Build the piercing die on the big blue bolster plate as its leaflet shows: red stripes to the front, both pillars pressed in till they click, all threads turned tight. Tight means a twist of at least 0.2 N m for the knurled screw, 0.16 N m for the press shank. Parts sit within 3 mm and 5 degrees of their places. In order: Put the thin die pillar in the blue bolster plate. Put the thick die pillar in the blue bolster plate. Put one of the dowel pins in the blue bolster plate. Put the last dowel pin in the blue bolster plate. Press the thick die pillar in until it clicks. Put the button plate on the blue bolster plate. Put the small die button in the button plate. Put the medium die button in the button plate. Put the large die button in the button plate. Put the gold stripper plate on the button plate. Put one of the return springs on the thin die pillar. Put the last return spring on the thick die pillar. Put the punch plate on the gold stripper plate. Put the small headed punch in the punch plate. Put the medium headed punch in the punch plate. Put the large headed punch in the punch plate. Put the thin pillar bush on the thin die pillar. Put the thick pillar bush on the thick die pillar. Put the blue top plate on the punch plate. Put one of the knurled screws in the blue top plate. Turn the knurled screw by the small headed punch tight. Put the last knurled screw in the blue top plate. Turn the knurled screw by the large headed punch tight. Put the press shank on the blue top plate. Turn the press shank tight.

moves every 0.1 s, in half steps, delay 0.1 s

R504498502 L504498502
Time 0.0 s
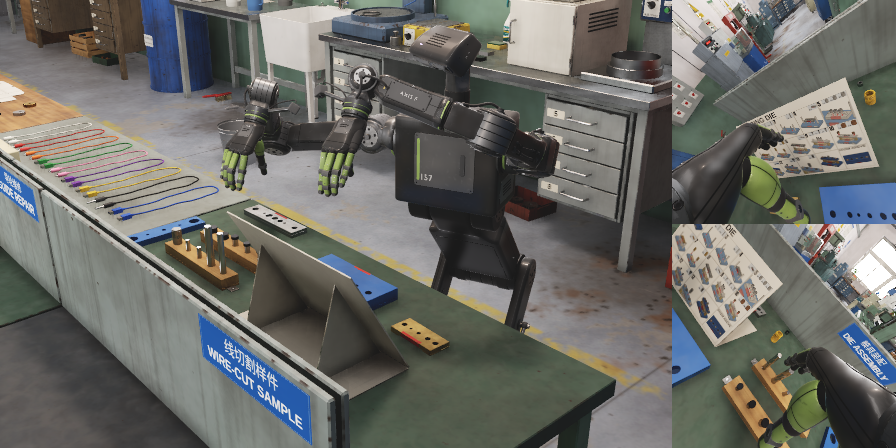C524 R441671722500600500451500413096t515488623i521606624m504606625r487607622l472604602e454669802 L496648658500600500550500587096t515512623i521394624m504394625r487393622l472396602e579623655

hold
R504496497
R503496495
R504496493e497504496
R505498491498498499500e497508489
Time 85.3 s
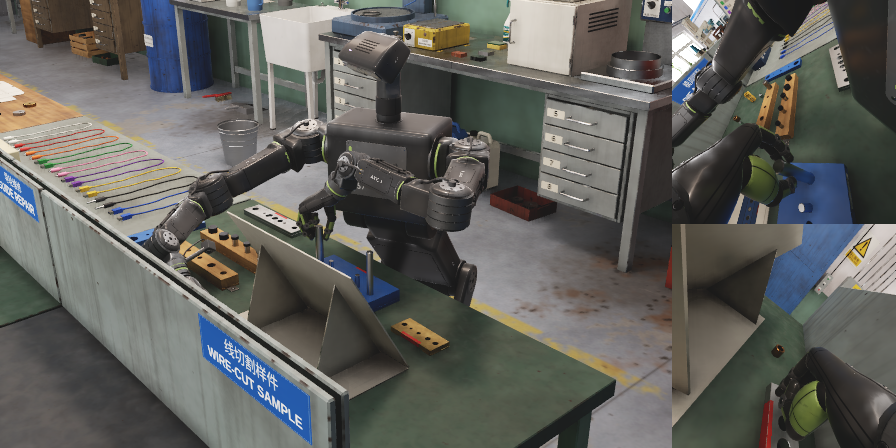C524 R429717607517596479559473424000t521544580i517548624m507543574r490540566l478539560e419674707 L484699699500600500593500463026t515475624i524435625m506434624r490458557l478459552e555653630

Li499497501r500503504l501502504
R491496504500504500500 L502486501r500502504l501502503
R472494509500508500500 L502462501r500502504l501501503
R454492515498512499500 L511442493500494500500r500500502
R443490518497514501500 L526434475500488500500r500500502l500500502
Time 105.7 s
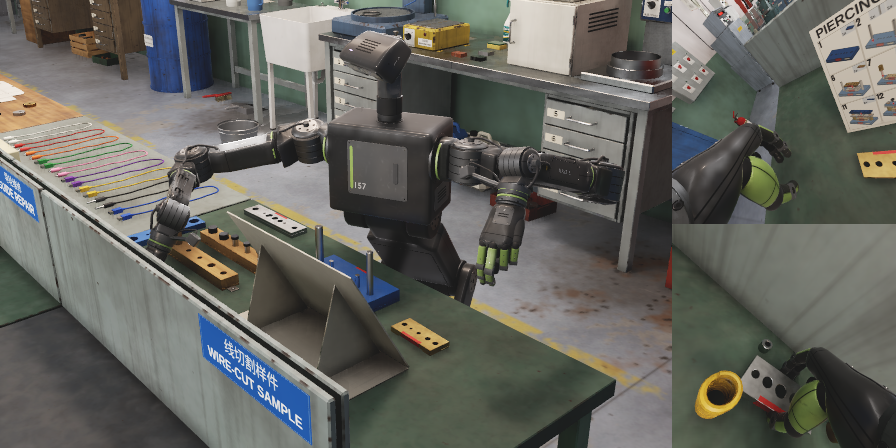C524 R385725657500600500431500428049t515515624i523579625m506579625r490540562l479540556e401671753 L570676598500600500546500589033t515477624i523430626m506430625r490460566l479461559e641655660

Rr500500497l500500498
Rr500500497l500500498
hold
R499494502r500501497l500501498
R495476504
R491452511
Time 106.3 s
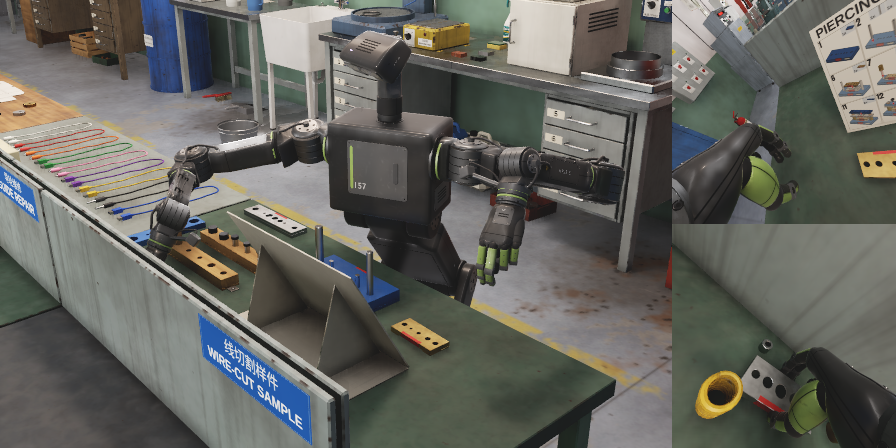C524 R385725657500600500431500428049t515515625i523579625m506579625r490540559l479540553e401671753 L570676598500600501546500589033t515477624i523430626m506430625r490460566l479461559e641655660

R491420520r500501499l500501498e495466518
R496398532498498499500
R516400541
R536416546500496500500r499502499
R557442549502494501500
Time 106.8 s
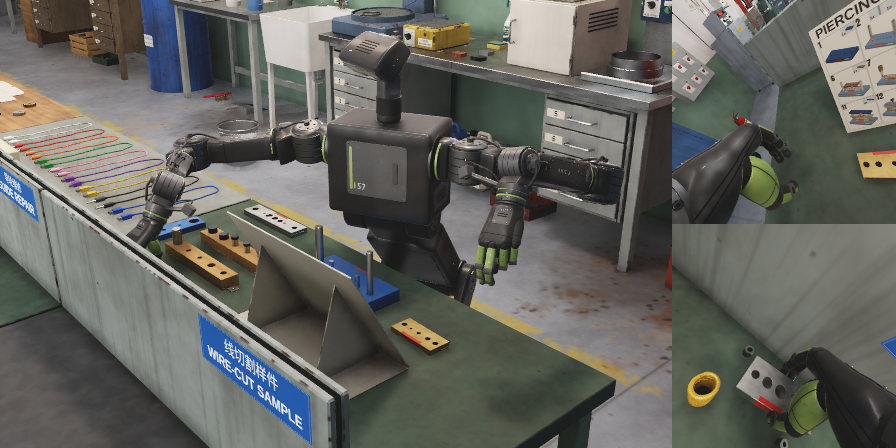C524 R385706665500600500432500427049t515514625i523579625m505579625r490541556l478541551e400662762 L570676598500600500546500589033t515477624i523430626m506430625r490460566l479461559e641655660

R571456550500494500500
R575468545501494498500
R568472541500496500500
R555478533500496500500
R540480523
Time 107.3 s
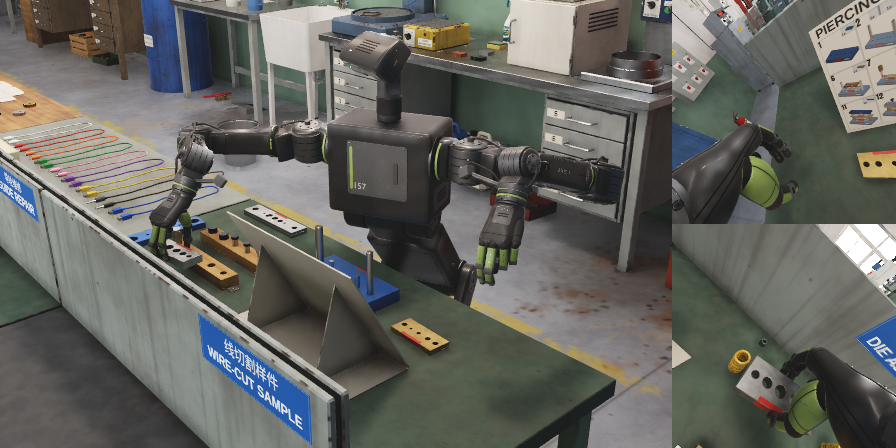C524 R403697677500600500435500424049t515514625i523579625m505579625r490543556l478542551e401660772 L570676598500600500546500589033t515477624i523430626m506430625r490460566l479461559e641655660

R521486512501498498500
R507492504
hold
R502492501
hold
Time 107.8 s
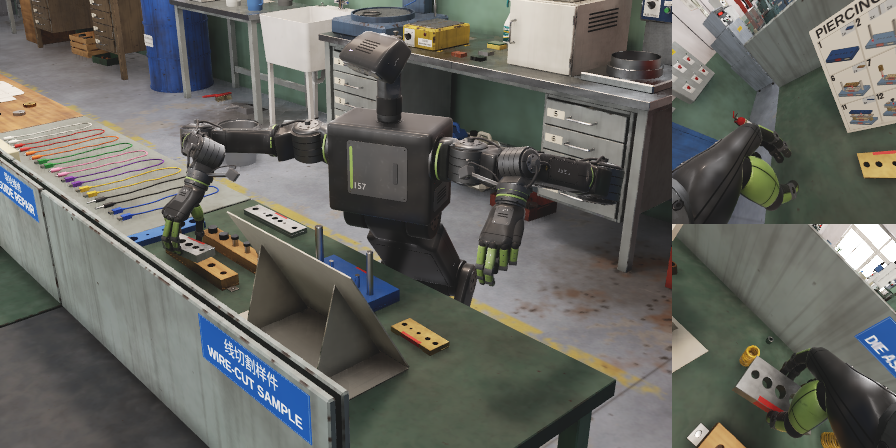C524 R407696679500600500436500423049t515514625i523579625m505579625r490543556l478542551e401660772 L570676598500600501546500589033t515477624i523430626m506430625r490460566l479461559e641655660

hold
hold
R502490501
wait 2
R503492502
hold
B496501495
R502492501 B485505481
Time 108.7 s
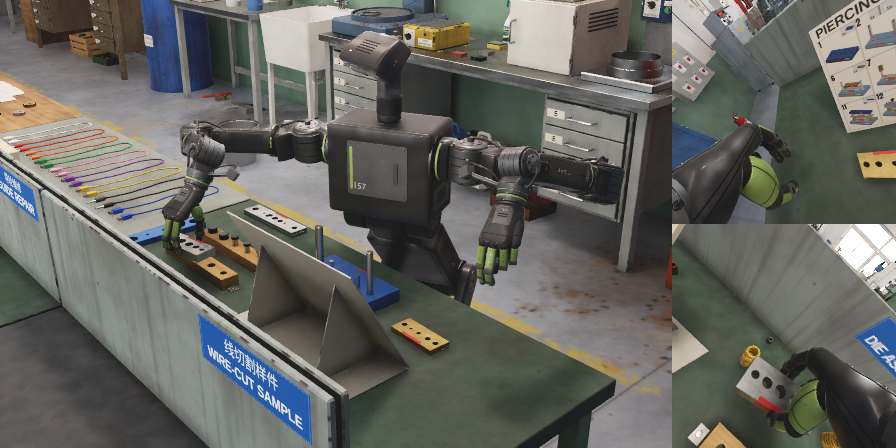C524 R407696680500600500436501423049t515514625i523579625m505579625r490543556l478542551e402659773 L570676598500600501546500589033t515477624i523430626m506430625r490460566l479461559e641655660

B472511463
Rt502540488 B461515449
B457516445
B460515449
B470511462
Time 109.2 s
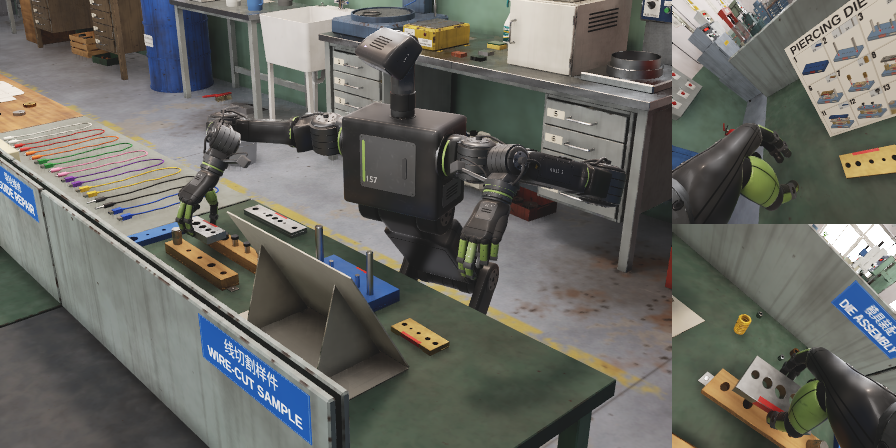C524 R414695714500600500425500434049t514514625i523579625m505579625r490543556l478542551e426659809 L562675607500600500559500580033t515477624i523430626m506430625r490460566l479461559e642655656

L491506488501500498500 B485506480
hold
hold
hold
hold
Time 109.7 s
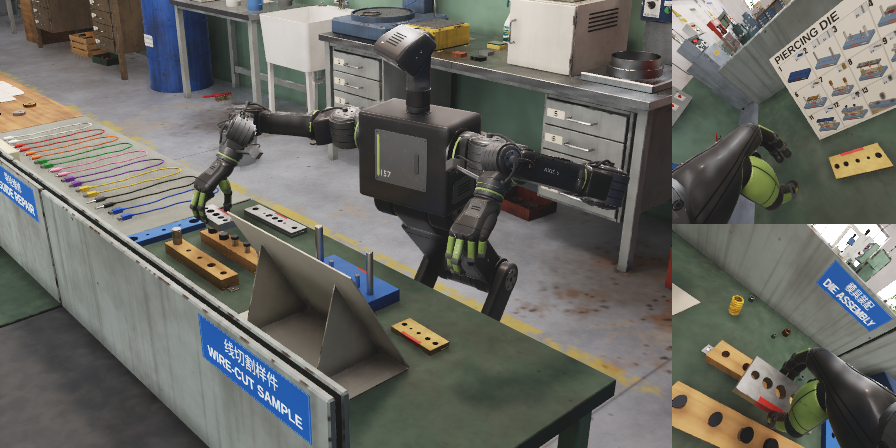C524 R416696722501600501421501438049t514514625i523579625m505579625r490543556l478542551e431660815 L558677608501600501564499577033t515477624i523430626m506430625r490460566l479461559e641655654

hold
hold
hold
hold
hold
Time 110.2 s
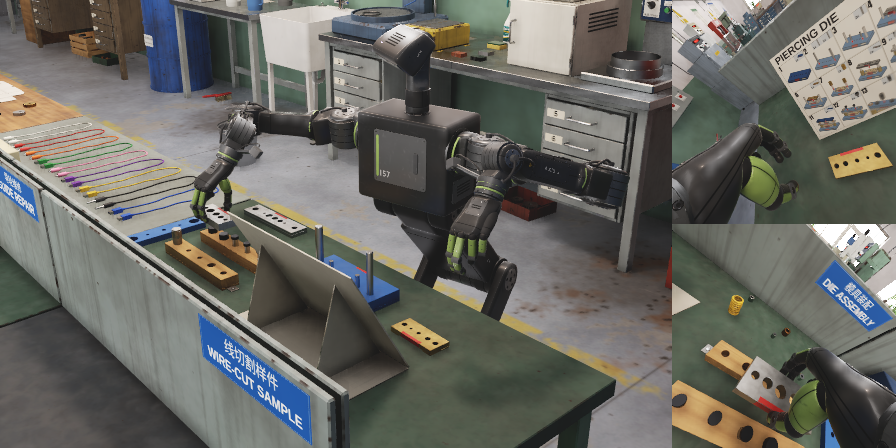C524 R417695723500600500421500438049t514514625i523579625m505579625r490543556l478542551e431660815 L559676609500600500563500577033t515477624i523430626m506430625r490460566l479461559e641655654

R524488491
R548484480
R572480464
R585476455
R593474452
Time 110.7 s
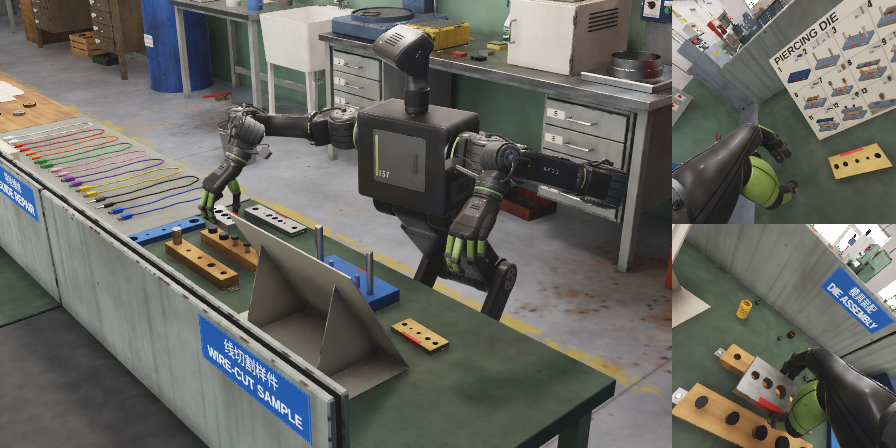C524 R428694717501600500421501438049t514514625i523579625m505579625r490543556l478542551e427661804 L559676609500600500563500577033t515477624i523430626m506430625r490460566l479461559e641655654

R595476452
R595478452e487490389
R595478452e495472383
R592476453e508446387
R592476453e516430394
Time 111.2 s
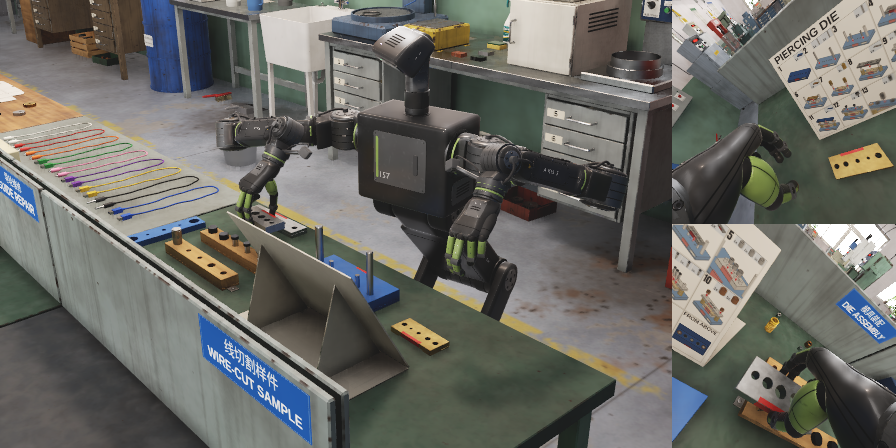C524 R451690705501600500421500438049t514514625i523579625m505579625r490543556l478542551e424658780 L559676609500600500563500577033t515477624i523430626m506430625r490460566l479461559e641655654

R592478453500500500500e528424396
R592478453e544410401
R592478453e556408409
R592480453e566410416
R592488453e574430416
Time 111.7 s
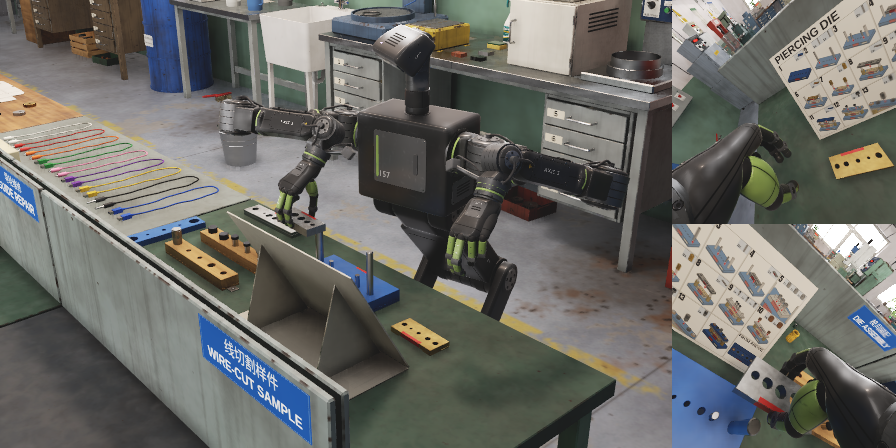C524 R477686691500600500421500438049t514514625i523579625m505579625r490543556l478542551e434637752 L559677608500600500563500577033t515477624i523430626m506430625r490460566l479461559e642655654

R587498456497500501500e572464416
R577526463e562502421
R560550470e550522434
R532562485e529534455
R507560498t504540487i499479496e507534477
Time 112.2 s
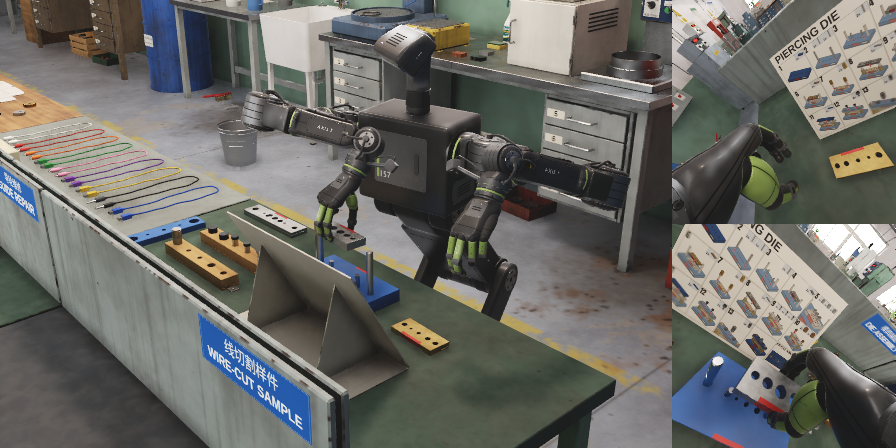C524 R500694679500600500421500438049t514514625i523579625m505579625r490543556l478542551e452632728 L559677608500600500563500577033t515477624i523430626m506430625r490460566l479461559e641655654

R496544505e502528488
R498524506e502518492
R501506503e504506495
Re503500499
R499492502500500500500
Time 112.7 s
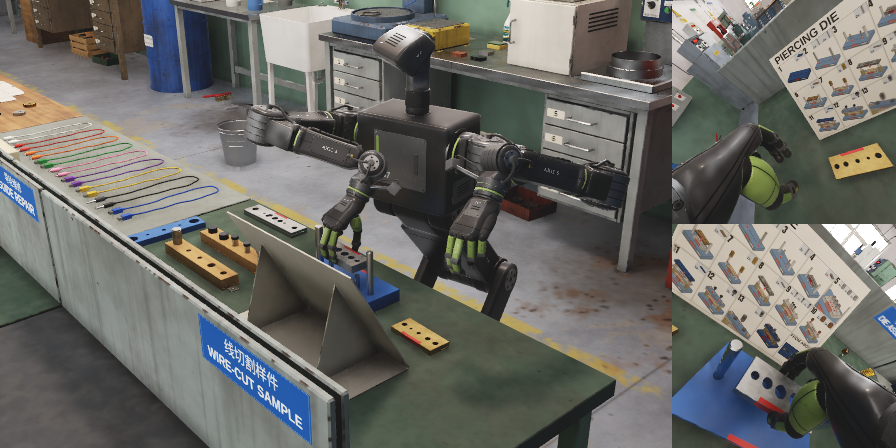C524 R500704679500600500421500438049t514514624i524579625m506579625r490543556l478542551e452637726 L559676609500600500564500577033t515477624i523430626m506430625r490460566l479461559e641655654

hold
hold
hold
R499492504
R496492505
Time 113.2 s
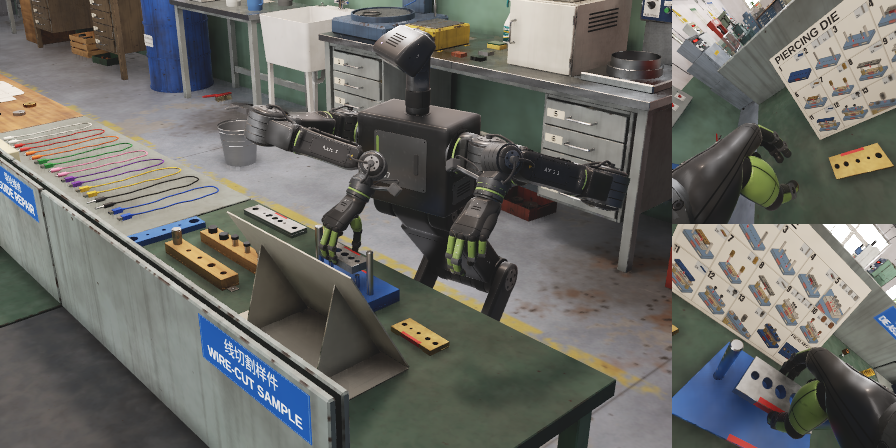C524 R500704679500600500421500438049t514514624i524579625m506579625r490543556l478542551e452637726 L559676609500600500563500577033t515477624i523430626m506430625r490460566l479461559e641655654

hold
hold
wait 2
Rt505540488
hold
hold
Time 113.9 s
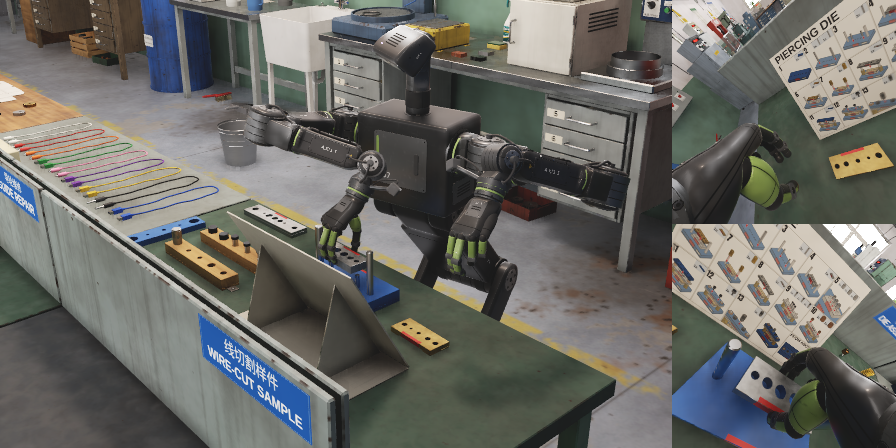C524 R500704679500600500421500438049t515514625i524579625m506579625r490543556l478542551e452637726 L559676608500600500563500577033t515477624i523430626m506430625r490460566l479461559e641655654

R501494503
R501498503
R501502504499500497500
R501502504
R498502506498498499500
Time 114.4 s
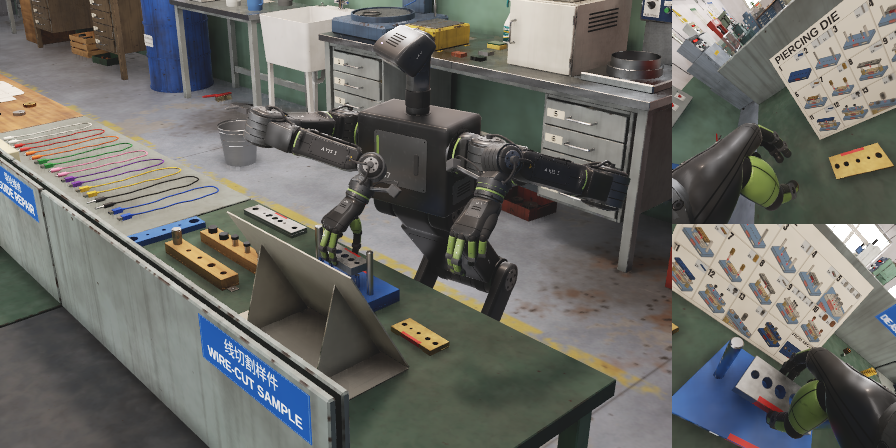C524 R500706679501600500422501438049t515514625i524579625m506579625r490543556l478542551e452638726 L559676608500600500563500577033t515477624i523430626m506430625r490460566l479461559e641655654

R499502504498498499500
R499502504
R501502503
R501502503
R501502503
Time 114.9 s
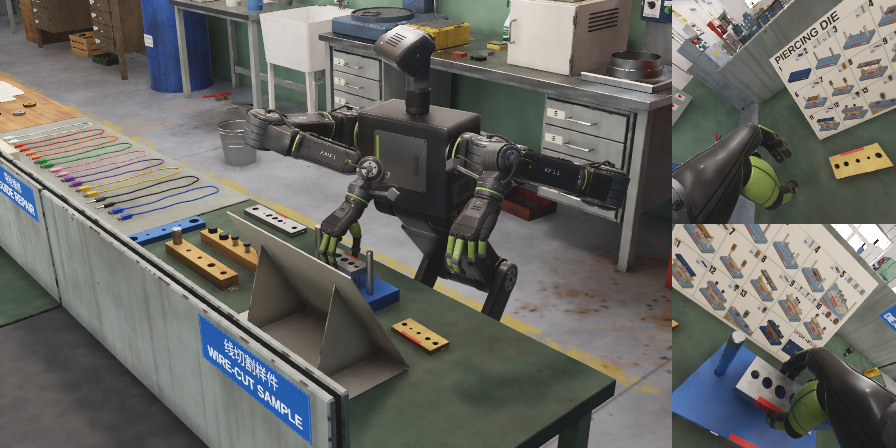C524 R500708679501600499422500437049t515514625i524579625m506579625r490543556l478542551e451639726 L559676609500600500563500577033t515477624i523430626m506430625r490460566l479461559e641655654

R499502504
R499502504
R499504502
R501504503
R499504502
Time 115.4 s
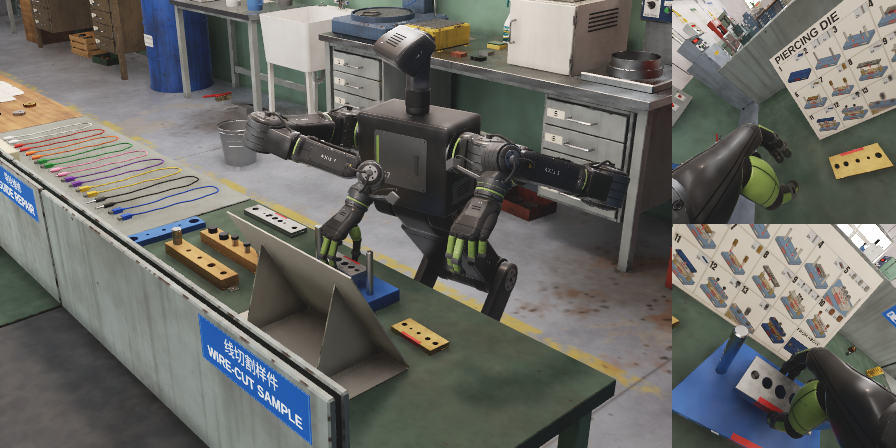C524 R500712679501600499422500437049t515514625i524579625m506579625r490543556l478542551e451641725 L559676609500600500563500577033t515477624i523430626m506430625r490460566l479461559e641655654

R499502502
R499502504
R499502504
R499502502
R499502502
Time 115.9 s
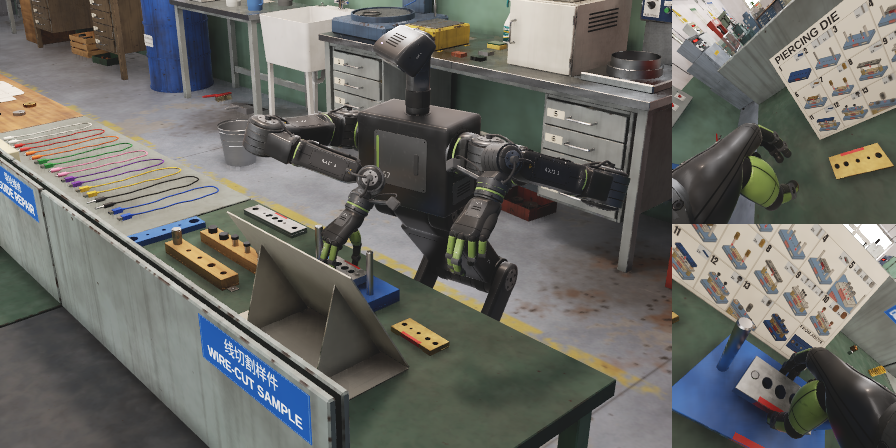C524 R500714679501600499422500437049t515514625i524579625m506579625r490543556l478542551e451643725 L559676609500600500563500577033t515477624i523430626m506430625r490460566l479461559e641655654

R499502502e503500497
R499504502e503500497
R499504502e503502497
R501502503e503504497
R499500502e503500499
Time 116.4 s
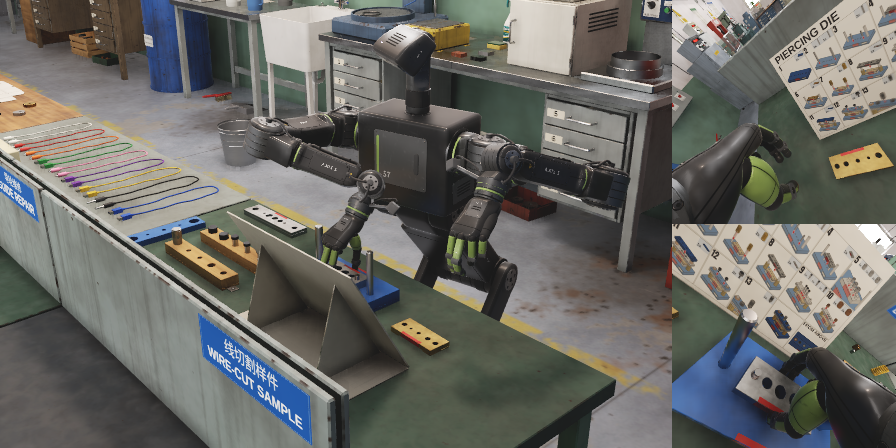C524 R500717679501600499422500437049t514514625i524579625m506579625r490543556l478542551e452644724 L559676609500600500563500577033t515477624i523430626m506430625r490460566l479461559e641655654

Re503500499
R499492502
L499498502
hold
hold
